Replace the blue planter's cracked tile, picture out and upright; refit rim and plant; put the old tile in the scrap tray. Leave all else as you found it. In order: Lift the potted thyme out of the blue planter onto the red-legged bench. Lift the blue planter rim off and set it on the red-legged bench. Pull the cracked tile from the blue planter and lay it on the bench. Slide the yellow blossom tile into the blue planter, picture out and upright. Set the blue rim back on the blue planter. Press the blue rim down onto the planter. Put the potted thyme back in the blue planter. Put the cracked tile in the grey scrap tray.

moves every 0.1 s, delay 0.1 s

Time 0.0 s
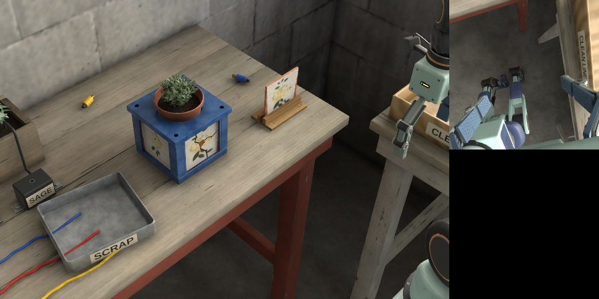C544 R594705470500600499573500569138e593595392

hold
B504500500
B516500500
B531500500
B544500500
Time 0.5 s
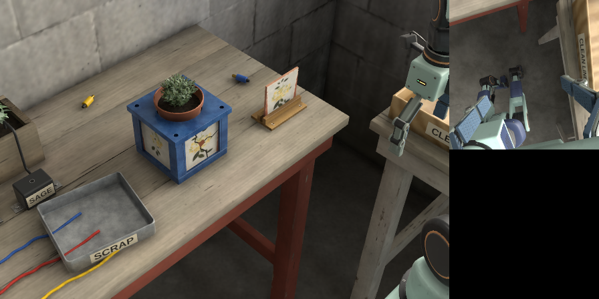C544 R591705473500600500573500569138e591595394

B553500500
B557500500
B557500500
B552500500
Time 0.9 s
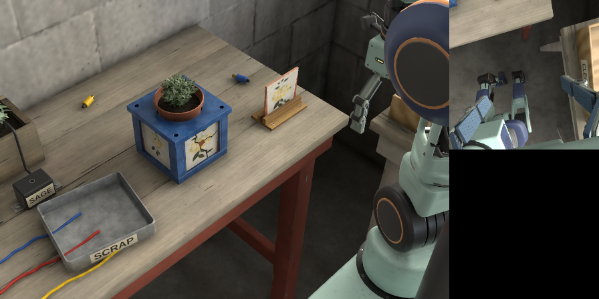C544 R573706493500600499573500569138e572595414

B542500500
B529500500
B514500500
hold
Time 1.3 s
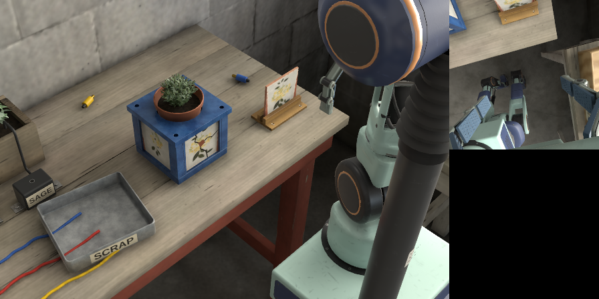C544 R563706503500600499573500569138e562595425

hold
hold
hold
hold
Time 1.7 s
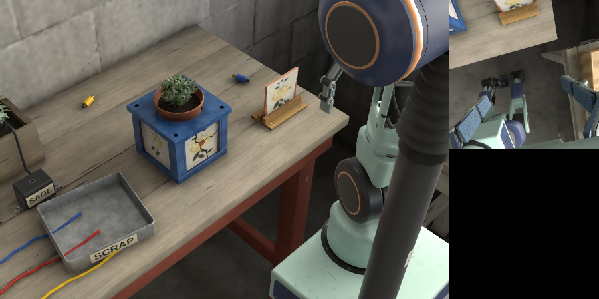C544 R564705502500600499573500569138e563595424

R491499501500496500500
R481497502500490500500
R467495503500483500500
R457493503500478500500
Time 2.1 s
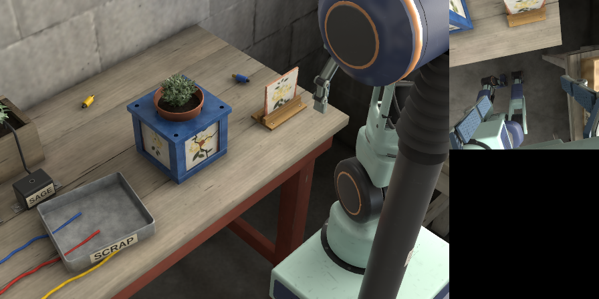C544 R556704503500600499562501578138e562595425

R449492504500474500500
R444491505500472500500
R441491505500471501500
R441491505500470501500
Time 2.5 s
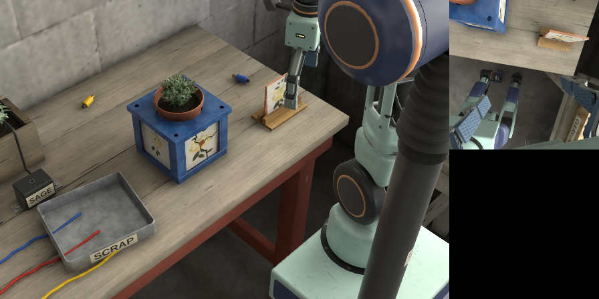C544 R532700505501600499526500597138e558595429

R442491505500471501500
R442491505500471501500
R442491505500471501500
R442491505501471501500
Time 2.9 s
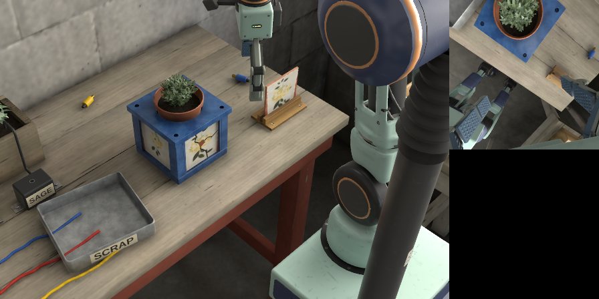C544 R507697508501600499482501598138e550597437

R442491505501471501500
R443491505500471500500
R448494505500474501500
R456499504500478501500
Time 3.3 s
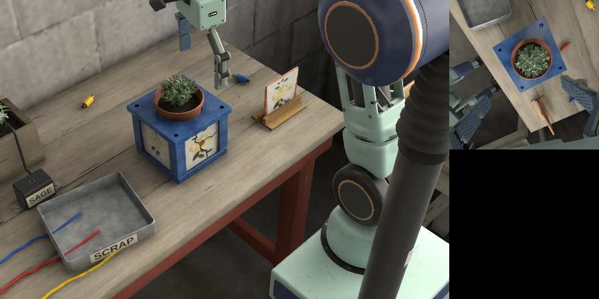C544 R483693510501600499442501582138e539601446

R474506502501486501500
R488512501501494501500
R498509500
R500504500
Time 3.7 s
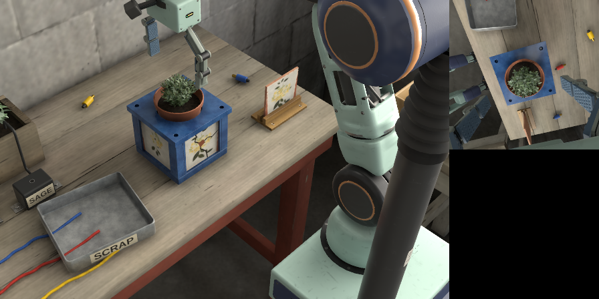C544 R476696511500600500432500573138e535603450

hold
hold
R501509501
R501520501500499500500
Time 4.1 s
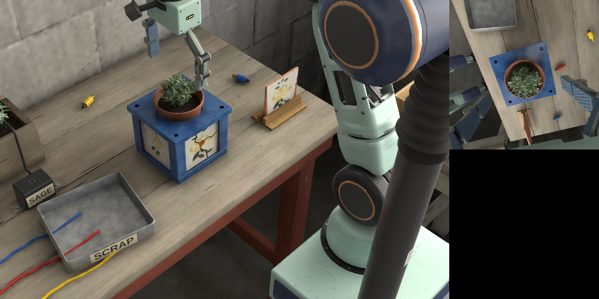C544 R476698511500600500432500574138e535603450

R500531501
R499537500
R500534500
R500525500
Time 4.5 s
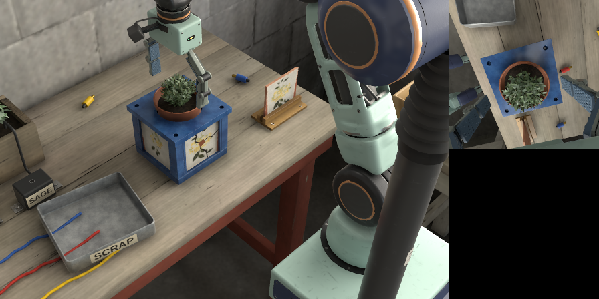C544 R476712511500600500432500573138e532606453

R500515500
R500508500
R500504500
hold
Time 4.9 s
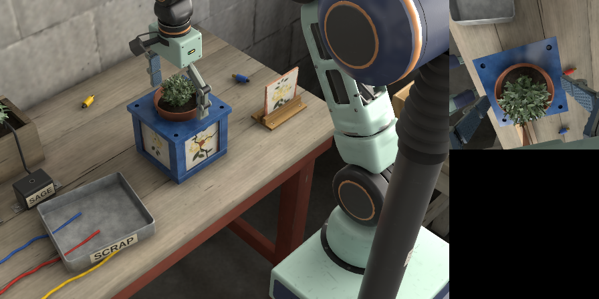C544 R476717511500600500432500573138e531607455

hold
R500500500500500500462
hold
hold
hold
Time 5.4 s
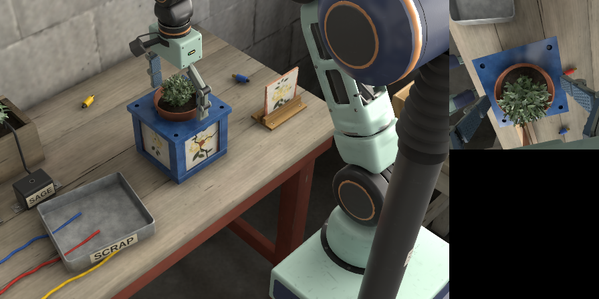C544 R476717511500600500432500573128e531607455

hold
hold
hold
hold
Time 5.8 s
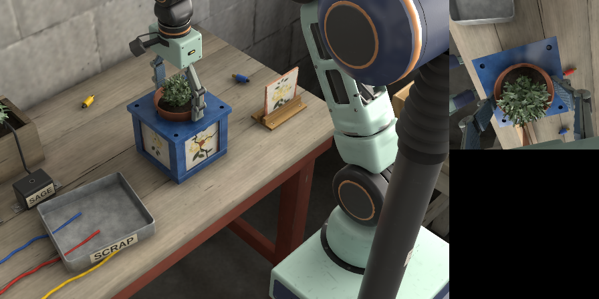C544 R476717511500600500432500573106e531607455

R500500500500500500492
hold
hold
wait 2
R500490500
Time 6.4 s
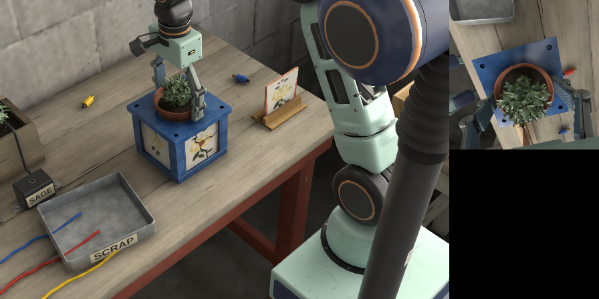C544 R476717511500600500432500573106e531607455

R501478500
R500463500
R500453499
R495449499
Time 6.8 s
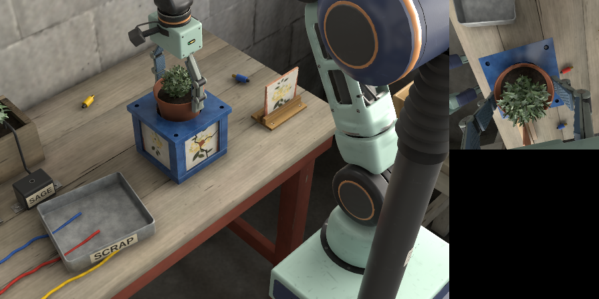C544 R476706511500600500432500573106e534604451

R489451499
R472465499
R457482498
R448496498
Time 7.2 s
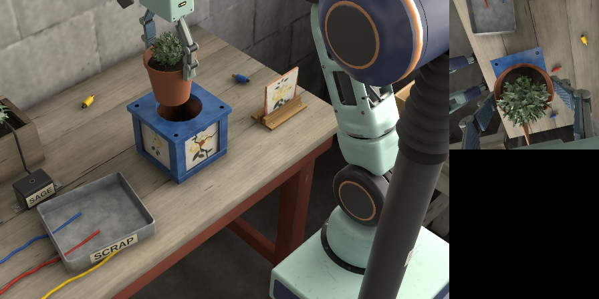C544 R470689511500600500432500573106e533604451

R446501497
R446503497
R447506498
R449515498
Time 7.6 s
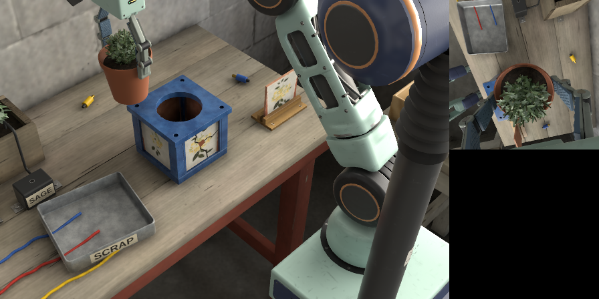C544 R447688510501600500432501573106e518615458

R455524498
R464535498
R476544499
R488549500
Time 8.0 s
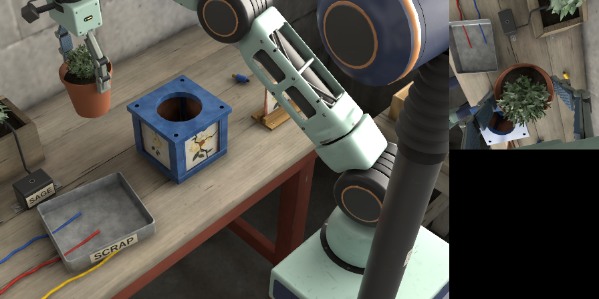C544 R428699509501600500432501573106e502630463

R496551501
R500549501500499501500
R501546501
R501534500
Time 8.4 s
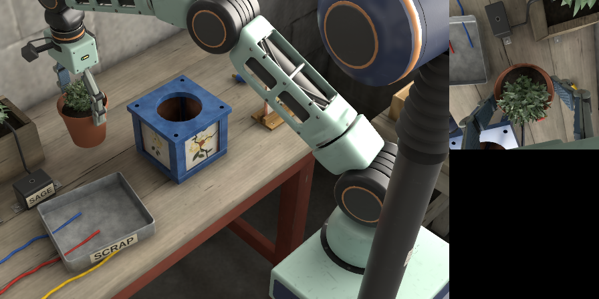C544 R425724509500600500431500573106e498636465

R501522500
R500511500
R500508500500500500522
hold
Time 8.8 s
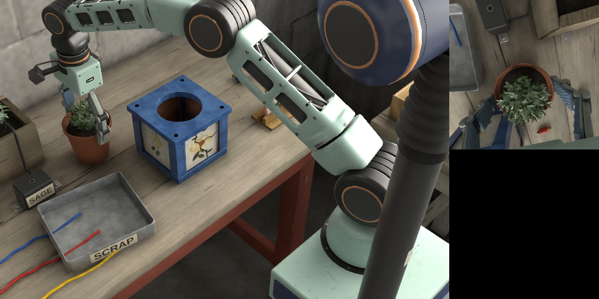C544 R425733509500600500431500573106e497638466

hold
hold
hold
hold
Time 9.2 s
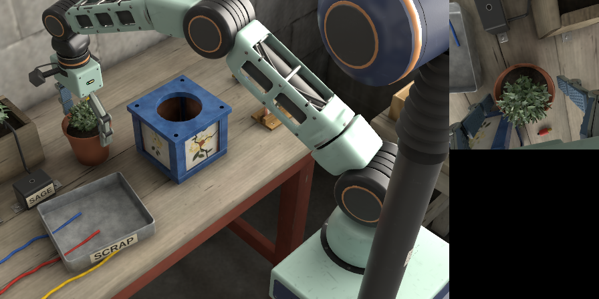C544 R425734509500600500431500573128e497638466

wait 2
R500491500
R500480500
R500466500
R500456500
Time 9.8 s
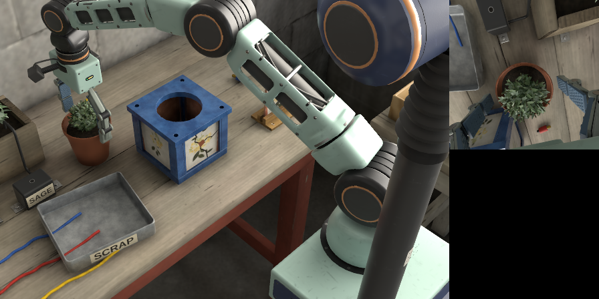C544 R425728509500600500431500572128e499636465

R501448500
R505445499
R521458497
R539475494500501500460
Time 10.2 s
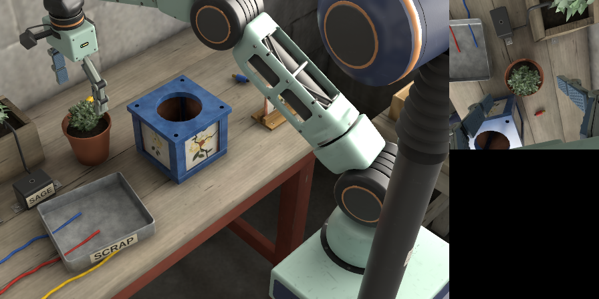C544 R426706509500600500431499572128e503628463

R553492492500501500460e540455482
R558502492500500500460
R558508491500500499460
R560509491499500499460
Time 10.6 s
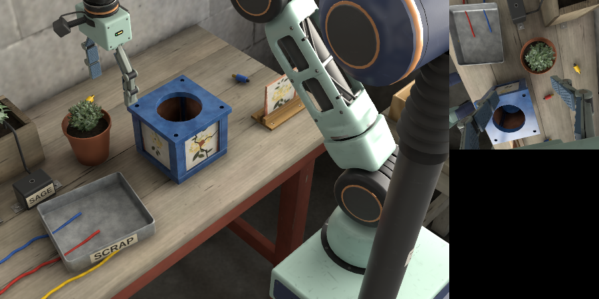C544 R445703506499600501432499573102e517614456

R559509491499500499468
R558509492
R553508492
R545507492
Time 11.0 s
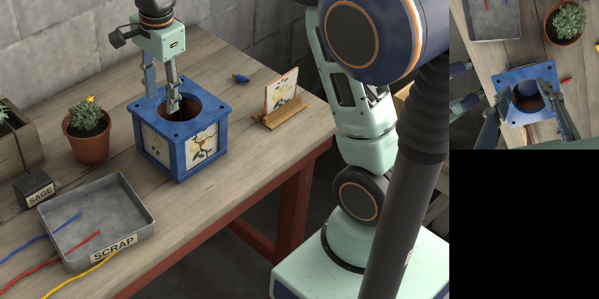C544 R474707501499600501432499573056e537602446

R533505494
R522503497
R510501499
R503501500
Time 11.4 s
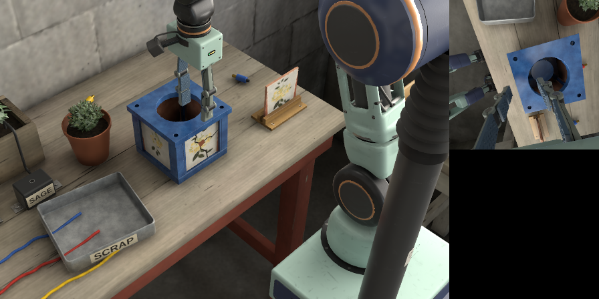C544 R486709499499600500432499573056e542599442

hold
hold
R500508500
R500517501500501499500
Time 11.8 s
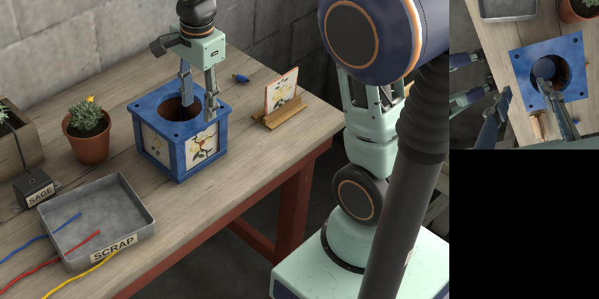C544 R487709499500600500432500573056e542600443

R500521501
R500519501
R500513500
R500508500
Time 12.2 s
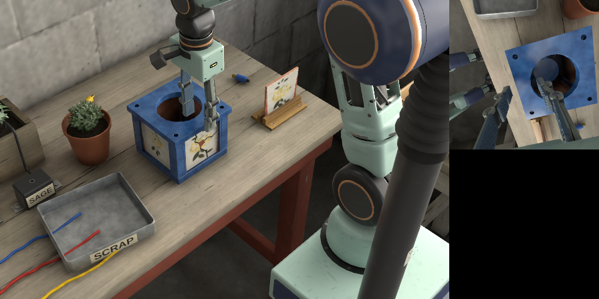C544 R487717499501600500432501574056e539601446

hold
hold
R500500500500500500460
R500500500500500500460
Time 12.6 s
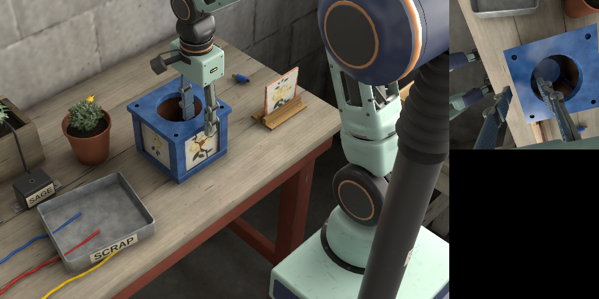C544 R487719499501600500432500574056e539601446

R500500500500500500460
R500500500500500500460
R500500500500500500467
R500500500
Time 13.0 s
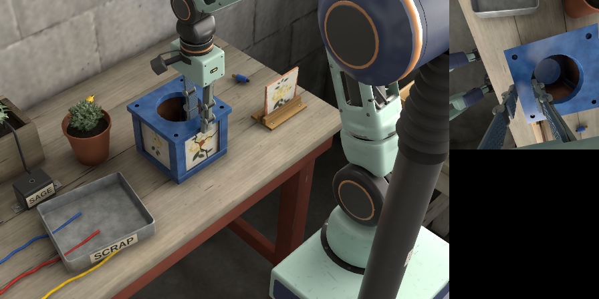C544 R487719499501600500432501573030e538601446

hold
hold
R500493500
R500484501
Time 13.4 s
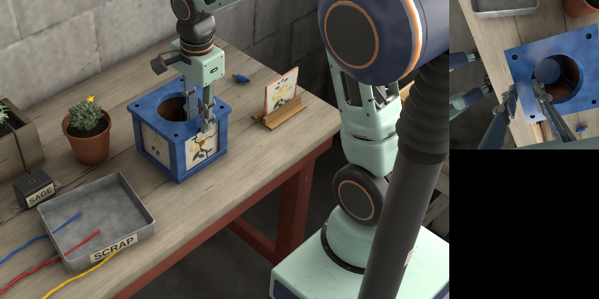C544 R487719499501600500432501573030e539601446

R499471504
R498465511
R496476528501502501500
R493493545501503501500
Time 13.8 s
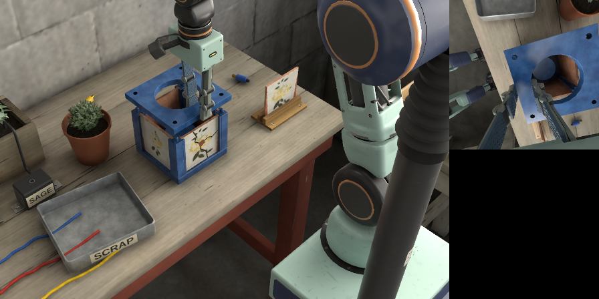C544 R486707502501600499432501574030e540601446

R492505554501503500500
R492506554501503501500
R492506553502503501500
R492506554502503501500
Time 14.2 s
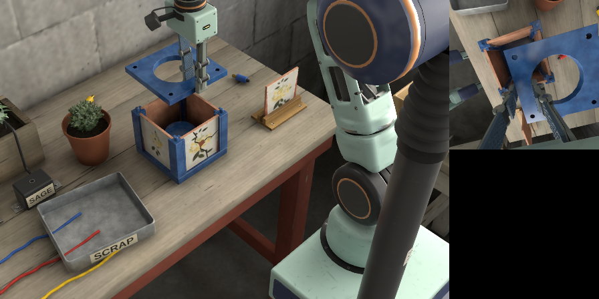C544 R483709525502600498436502577030e531610462

R491506554502503501500
R492506554502503501500
R491507554502503501500
R491510553502503501500
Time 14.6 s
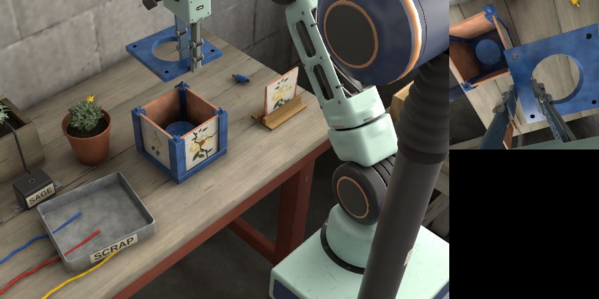C544 R480712548502600498440503580030e524626479

R492520547
R494530539503502501500
R495541526
R496547515
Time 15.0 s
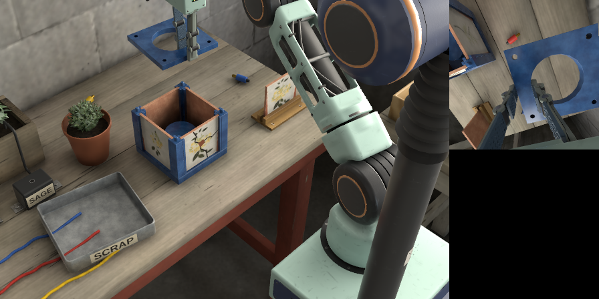C544 R478722565502600498442503581030e521642490

R498548506
R499544502
R499534500
R499522501
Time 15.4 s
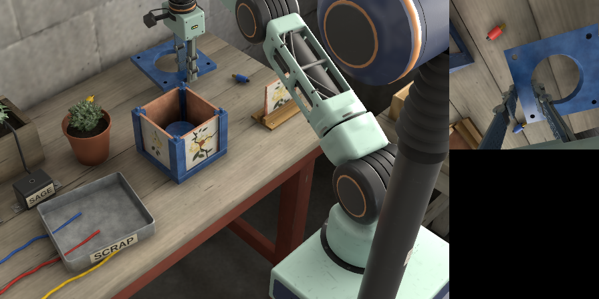C544 R477745569502600499442502582030e518654495

R499512500
R500507500501500501520
R499503500
hold
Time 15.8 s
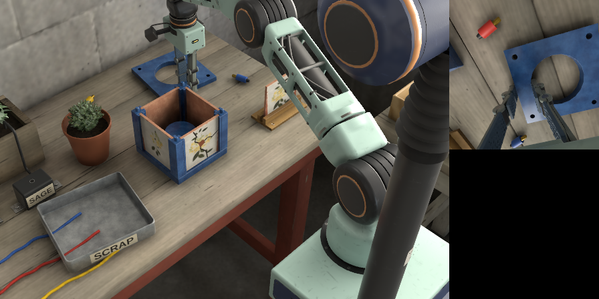C544 R477750569501600500442501582033e518655496

hold
hold
hold
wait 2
R501491500
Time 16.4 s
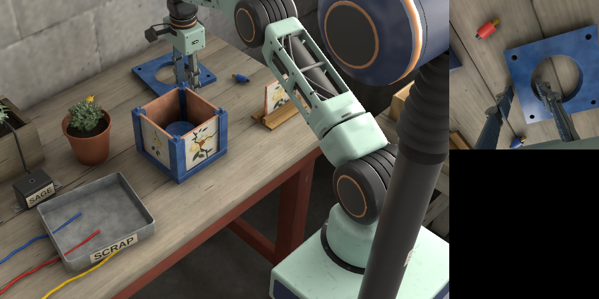C544 R477750569501600500442500582050e518655496

R501480499
R500465498
R500455495
R502448487e503468484
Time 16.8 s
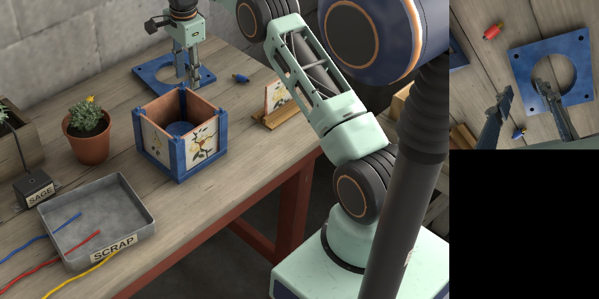C544 R477740568501600501442500582050e520648493

R504446477499499500500e505459477
R506452465500498500500
R507462455500497500482
R508474448499497500500
